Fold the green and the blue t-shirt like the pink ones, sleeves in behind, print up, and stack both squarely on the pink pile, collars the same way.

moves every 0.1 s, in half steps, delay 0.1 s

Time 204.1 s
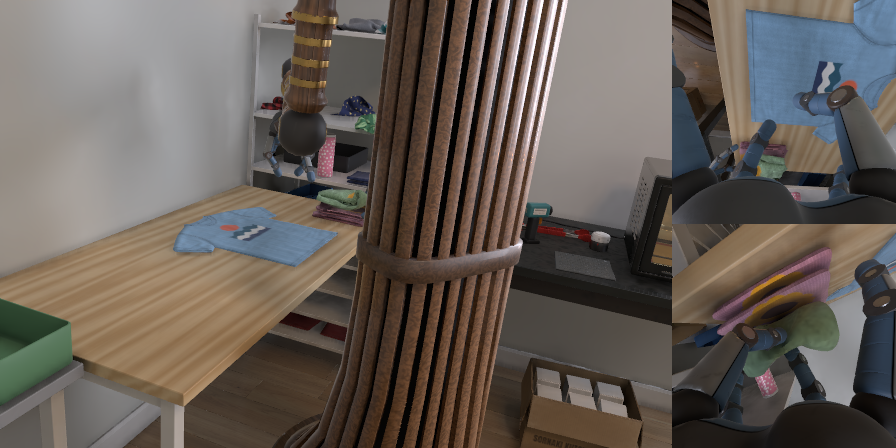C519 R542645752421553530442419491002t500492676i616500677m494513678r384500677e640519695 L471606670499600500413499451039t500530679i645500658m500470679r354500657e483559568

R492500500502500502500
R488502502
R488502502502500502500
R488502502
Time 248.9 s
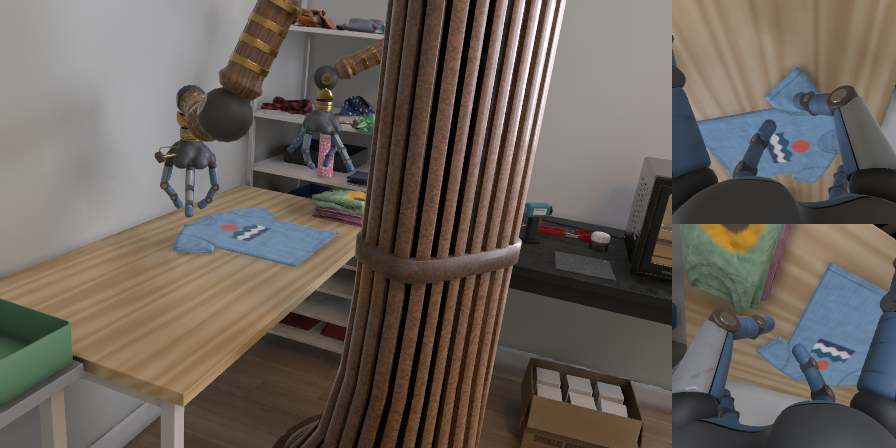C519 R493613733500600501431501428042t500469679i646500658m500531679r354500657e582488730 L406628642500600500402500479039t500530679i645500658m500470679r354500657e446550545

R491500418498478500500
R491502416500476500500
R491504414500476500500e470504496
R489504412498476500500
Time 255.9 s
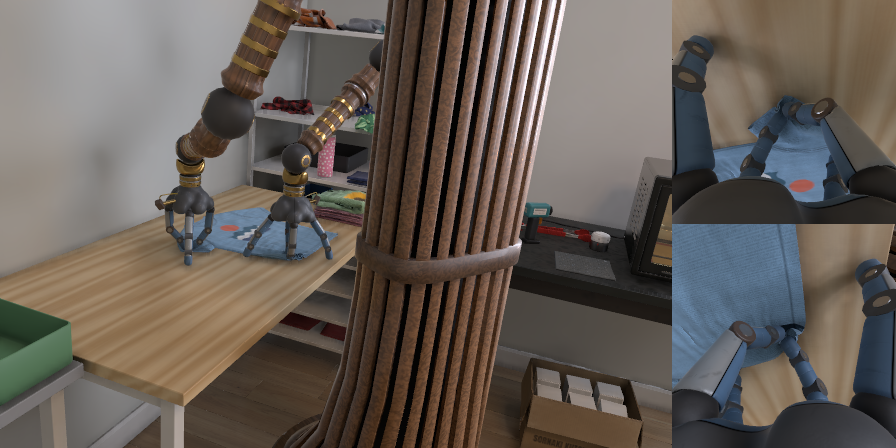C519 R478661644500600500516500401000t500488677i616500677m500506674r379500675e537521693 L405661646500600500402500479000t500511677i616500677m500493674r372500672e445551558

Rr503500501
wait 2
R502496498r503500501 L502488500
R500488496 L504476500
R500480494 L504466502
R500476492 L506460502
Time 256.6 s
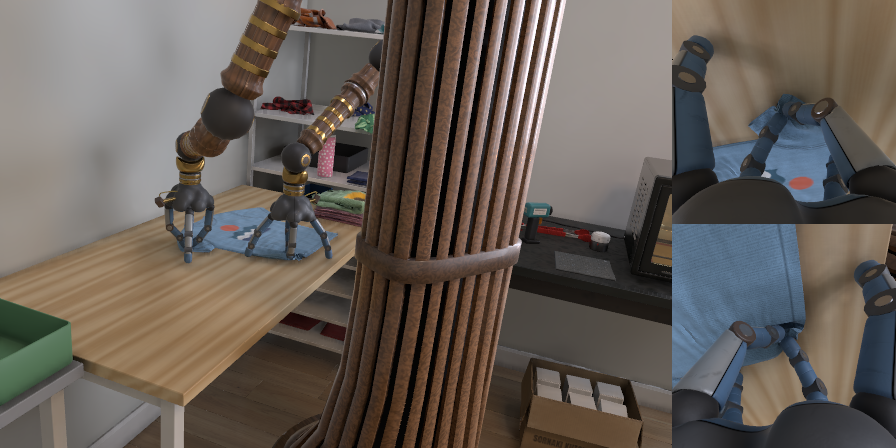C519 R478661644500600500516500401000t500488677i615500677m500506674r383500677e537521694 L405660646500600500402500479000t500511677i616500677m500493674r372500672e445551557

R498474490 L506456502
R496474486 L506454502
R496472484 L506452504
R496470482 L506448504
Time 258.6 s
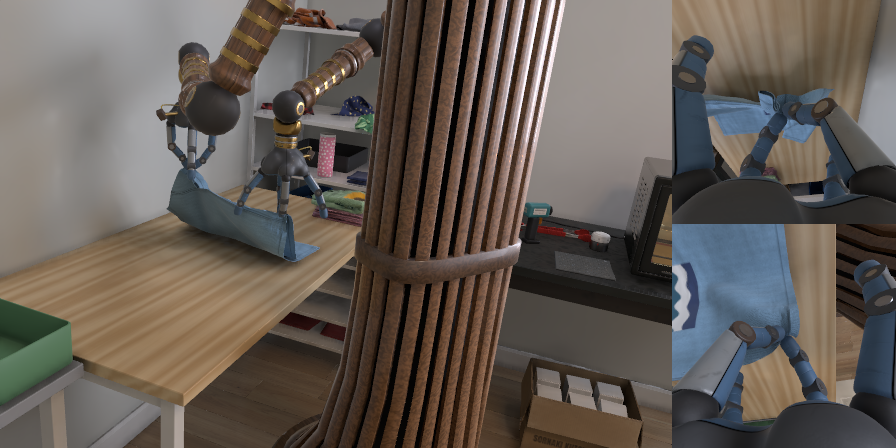C519 R471624627500600500516500401000t500488677i615500677m500506674r384500677e529507700 L406601646500600500402500479000t500511677i616500677m500493674r372500672e439548548

R502486496 L502478494
R504496498
hold
hold
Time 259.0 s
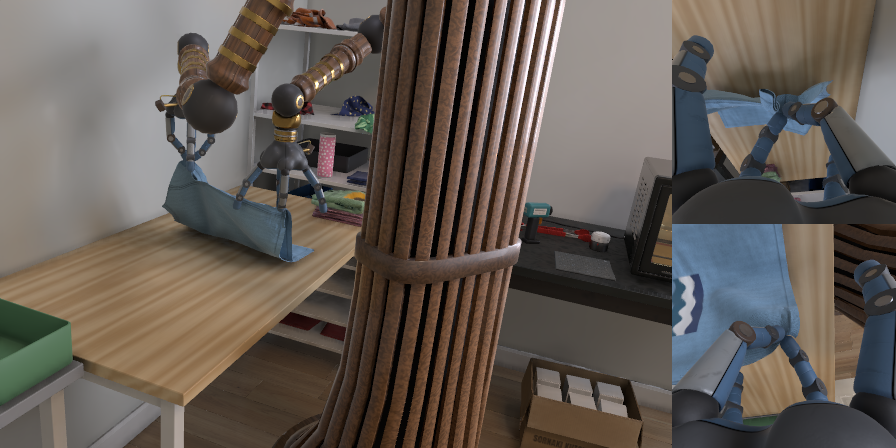C519 R471620626500600500516500401000t500488677i615500677m500506674r384500677e528505701 L406596645500600500402500479000t500511677i616500677m500493674r372500672e438547548

hold
hold
L504498500
hold
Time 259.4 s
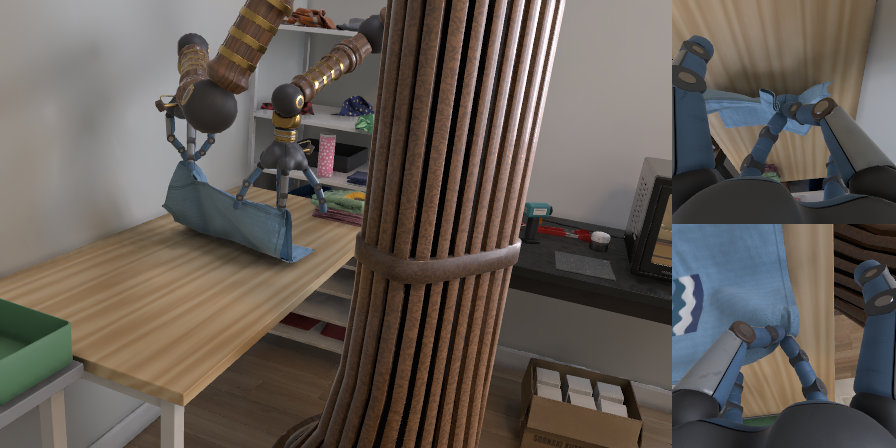C519 R471620626500600500516500401000t500488677i615500677m500506674r384500677e528505701 L406596645500600500402500479000t500511677i616500677m500493674r372500672e438547548

hold
hold
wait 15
R502482496 L502482496
R500466490 L500464494e474486496
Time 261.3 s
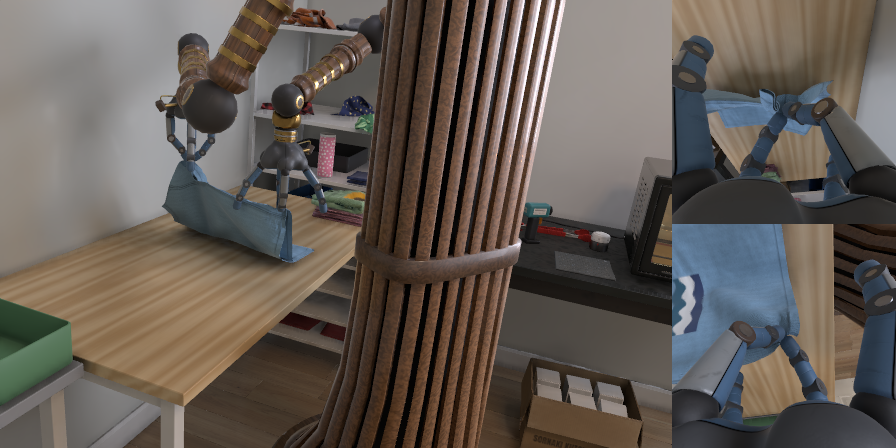C519 R471620626500600500516500401000t500488677i615500677m500506674r384500677e528505700 L406596645500600500402500479000t500511677i616500677m500493674r372500672e438547548

R498456486 L500454492e456474489
R496452486 L500452490e444466485
R494448486 L500448488e434458483
R496448484 L498444488e426448481
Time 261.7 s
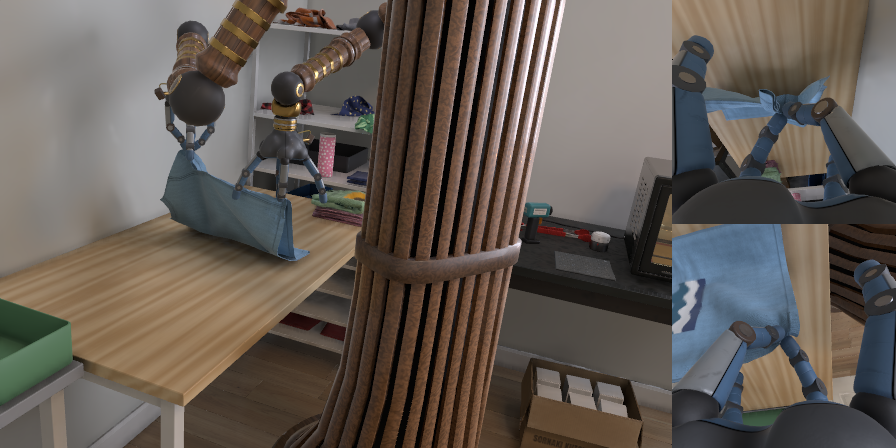C519 R470613624500600500516500401000t500488677i615500677m500506674r384500677e526502702 L406589644500600500402500479000t500511677i616500677m500493674r372500672e430542545

R496444482 L498440488e424440481
R498440482 L498438488e424434483
R496438482 L498436488e426430483
R496438480 L498436486e428424483
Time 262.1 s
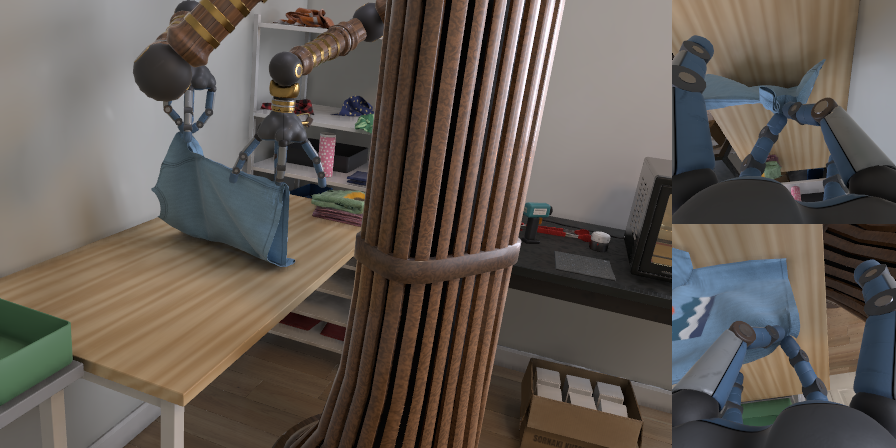C519 R468599620500600500516500401000t500488677i615500677m500506674r384500677e523497702 L405575641499600500402499479000t500511677i616500677m500493674r372500672e414530540

R496440478 L498436484e430418483
R496440478 L498436484e434414483
R494440478 L496438484e438410483
R494442480 L496438484e442406481
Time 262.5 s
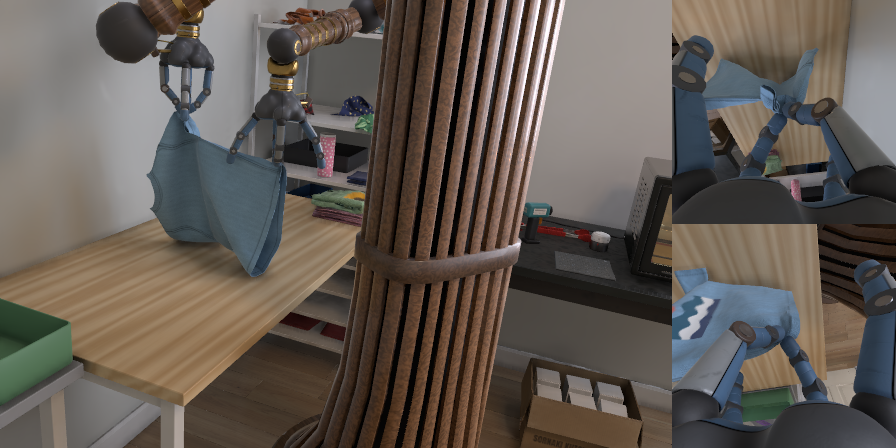C519 R467586616500600500516500401000t500488677i615500677m500506674r384500677e519491702 L404561638499600500402499479000t500511677i616500677m500493674r372500672e400512536

R496444480 L496440484e452412483
R496446480 L496444484e462418484
R498452482 L496448484e468422484
R496454482 L498452484e474428486
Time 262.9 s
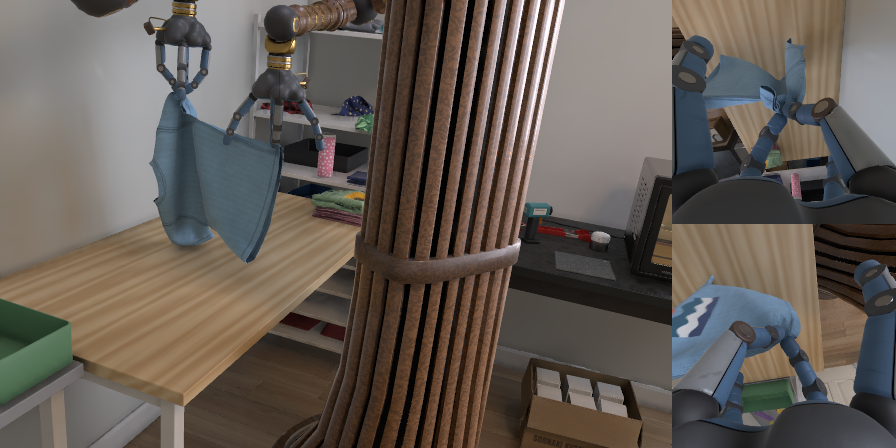C519 R465573611500600500516500401000t500488677i615500677m500506674r384500677e515486701 L402549634499600500402499479000t500511677i616500677m500493674r372500672e389493532

R498458482 L498456486e484450488
R498464486 L498462488e492472492
R500480492 L502478492
L504492498
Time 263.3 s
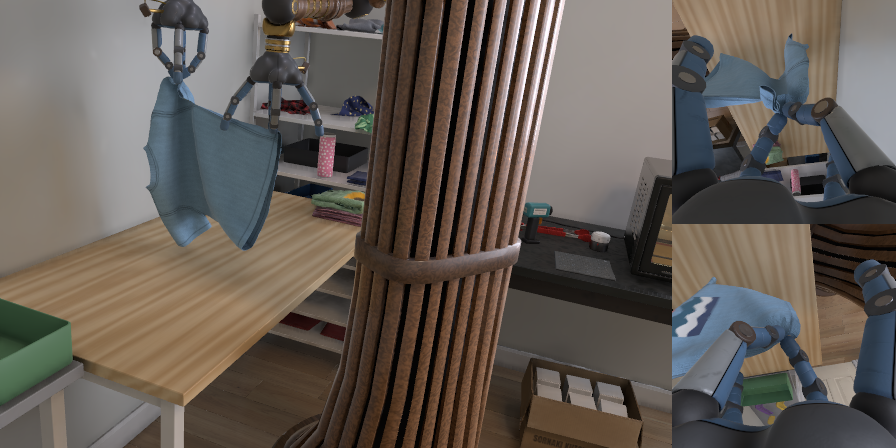C519 R464564608500600500516500401000t500488677i615500677m500506674r384500677e511482699 L401539631500600500402500479000t500511677i616500677m500493674r372500672e385481529

hold
hold
hold
hold
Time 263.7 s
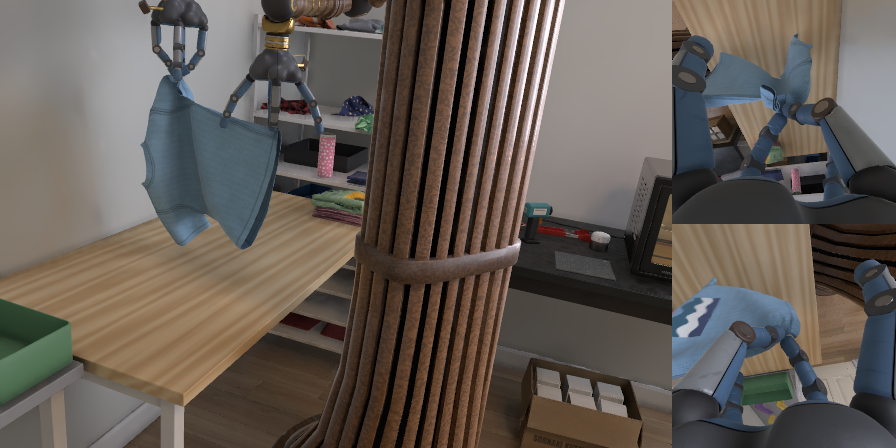C519 R463564607500600500516500401000t500488677i615500677m500506674r384500677e511482699 L401539631500600500402500479000t500511677i616500677m500493674r372500672e385481529

hold
hold
hold
hold
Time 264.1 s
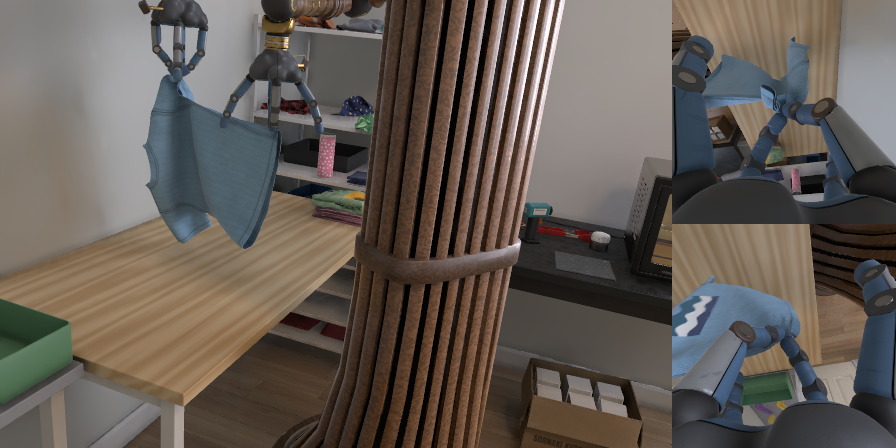C519 R464564607500600500516500401000t500488677i615500677m500506674r384500677e511482699 L401539631500600500402500479000t500511677i616500677m500493674r372500672e385481529

hold
hold
hold
hold
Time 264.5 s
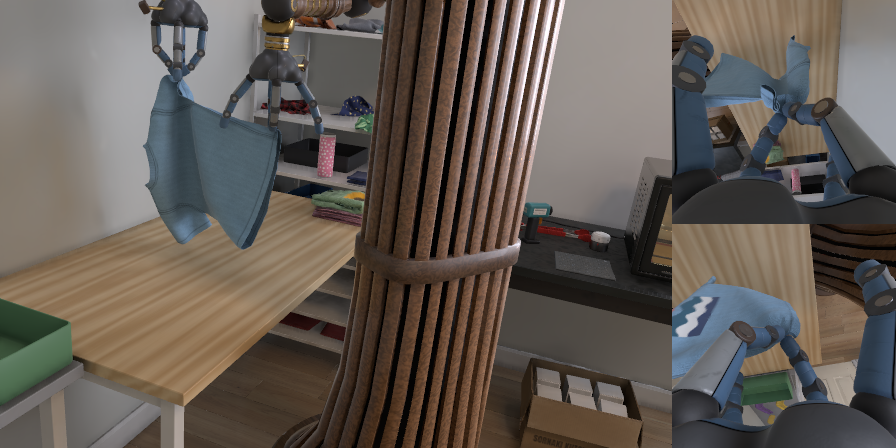C519 R463564607500600500516500401000t500488677i615500677m500506674r384500677e511482699 L401539631500600500402500479000t500511677i616500677m500493674r372500672e385481529

hold
hold
hold
hold
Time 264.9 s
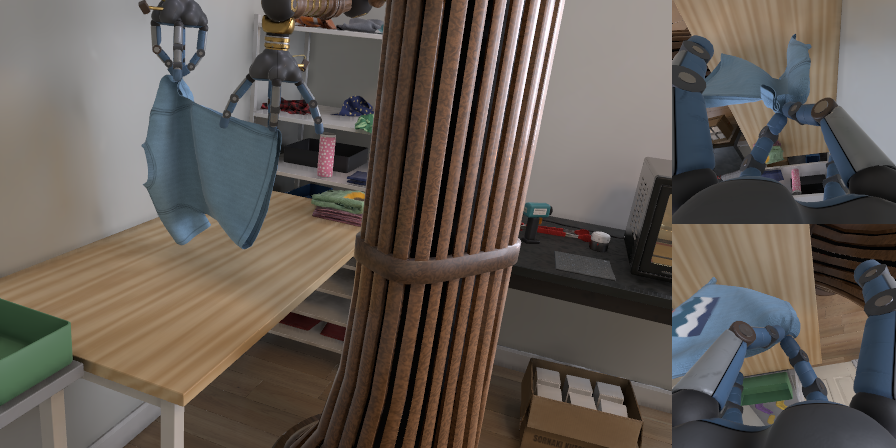C519 R464564607500600500516500401000t500488677i615500677m500506674r384500677e511482699 L401539631500600500402500479000t500511677i616500677m500493674r372500672e385481529

hold
hold
hold
hold
hold
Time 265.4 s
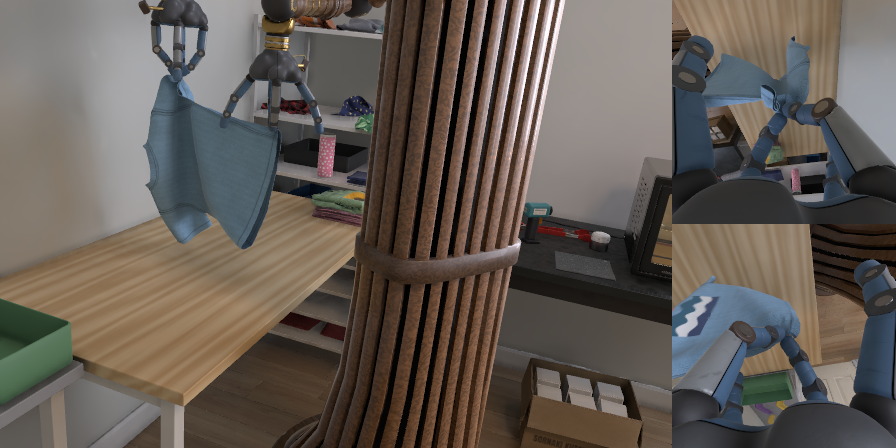C519 R463564607500600500516500401000t500488677i615500677m500506674r384500677e511482699 L401539631500600500402500479000t500511677i616500677m500493674r372500672e385481529

R500498488 L502498488
R498496478 L498496478
R498496468 L496496470
R496498466 L496496464
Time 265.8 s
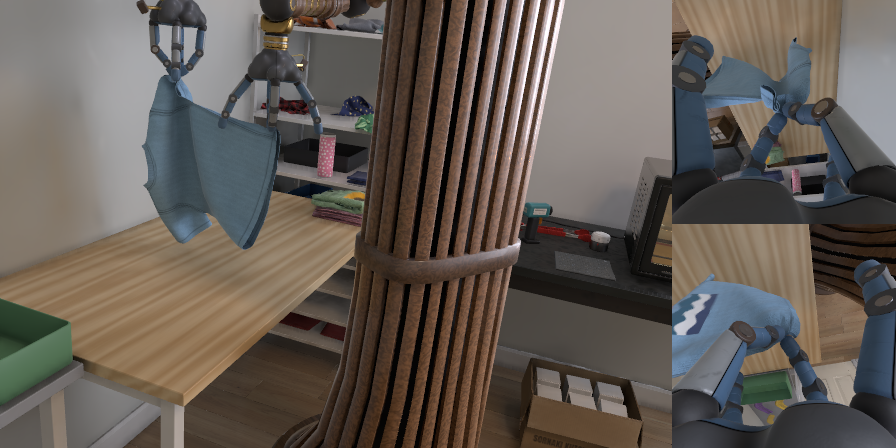C519 R463563605500600500516500401000t500488677i615500677m500506674r384500677e509482697 L400538628500600500402500479000t500511677i616500677m500493674r372500672e386481527

R496498464 L496496464
R496496466 L496496466
R496496470 L498496472
R498500478 L500498478
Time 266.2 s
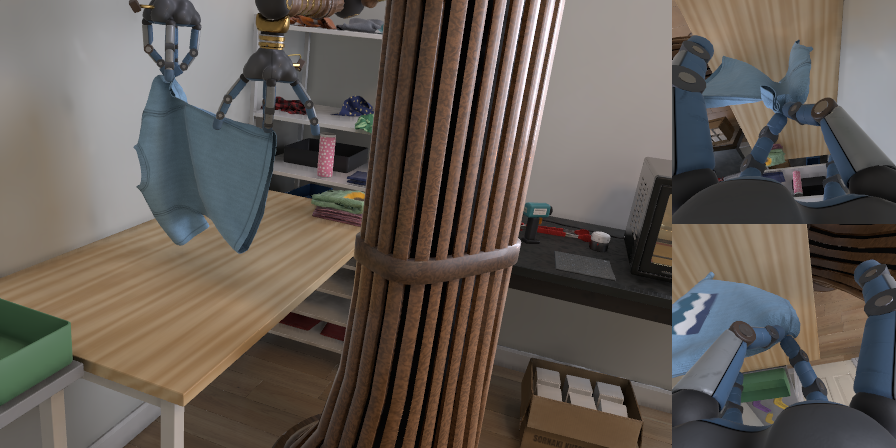C519 R461563597500600500516500401000t500488677i615500677m500506674r384500677e505483691 L399538621500600500402500479000t500511677i616500677m500493674r372500672e389480518

R506506498 L504504498
R512510518 L510510518
R514512530e518498522 L516512530
R516514532 L518514532
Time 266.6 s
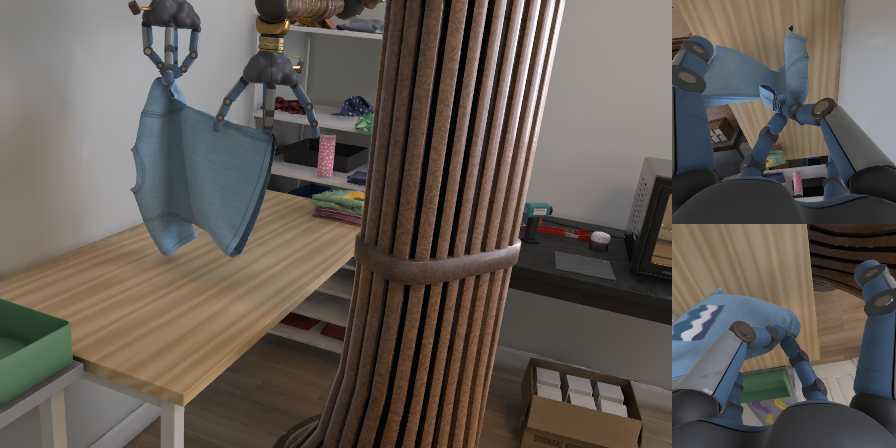C519 R462565597500600500516500401000t500488677i615500677m500506674r384500677e505484691 L399540621500600500402500479000t500511677i616500677m500493674r372500672e389481518

R516514534 L516514532
R518516534 L516514534
R518516536 L518514538
R517516540 L517514542
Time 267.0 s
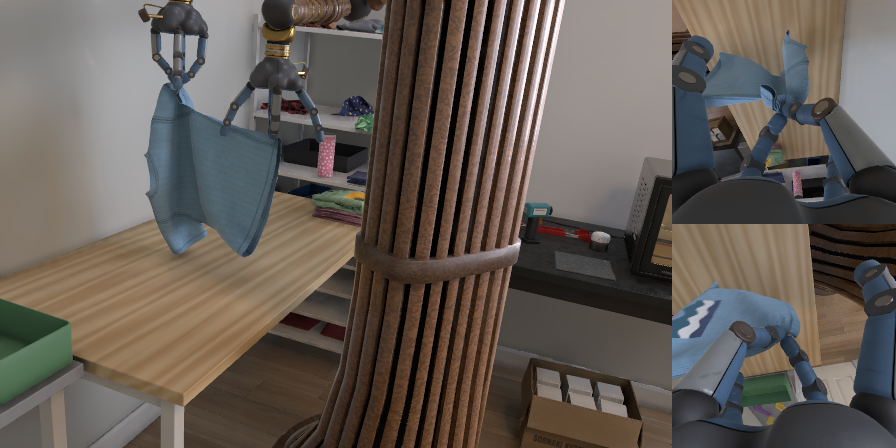C519 R465568606500600500516500401000t500488677i615500677m500506674r384500677e510485697 L402544629500600500402500479000t500511677i616500677m500493674r372500672e387484526

R517516546 L519514546
R519514552 L521514550
R521516554e538496536 L521516552
R519518554e538492536 L521516554
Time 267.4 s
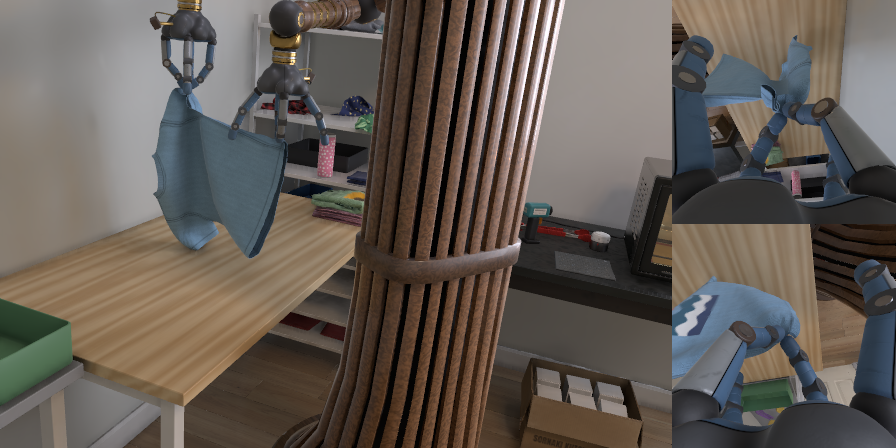C519 R468572616500600500516500401000t500488677i615500677m500506674r384500677e518485704 L406547640500600500402500479000t500511677i616500677m500493674r372500672e385486537

R519518554 L519516554
R521518556 L519518556
R521522556 L521522556
R521524556 L523522556
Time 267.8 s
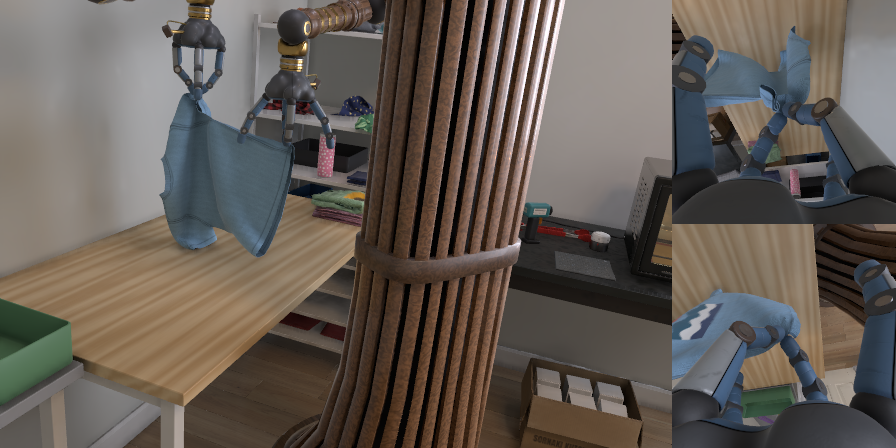C519 R472577629500600500516500401000t500488677i615500677m500506674r384500677e527485712 L409552653500600499402500479000t500511677i616500677m500493674r372500672e384489551

R521526556 L521524556
R521528556 L519526556e503508560
R519530556 L521530554
R517530554 L519530554
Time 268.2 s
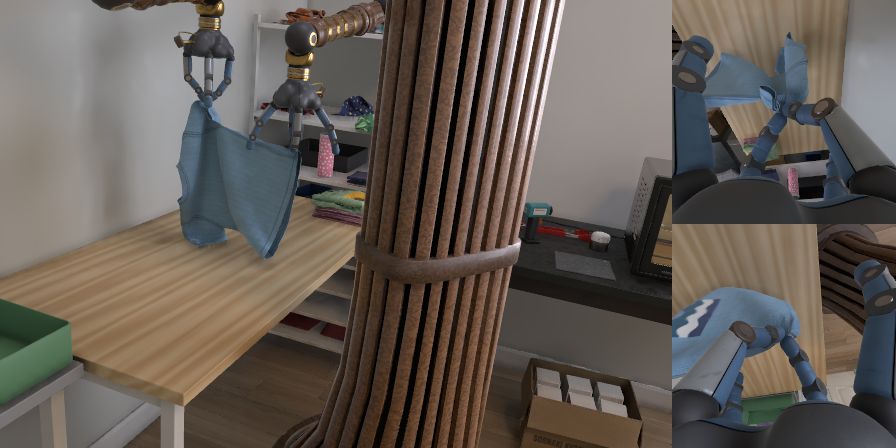C519 R476583642500600500516500401000t500488677i615500677m500506674r384500677e538485719 L413558665500600499402500479000t500511677i616500677m500493674r372500672e385492564

R517532550e536496518 L519532550
R517534548 L517532548
R517534546 L517534544
R517534544 L517534542
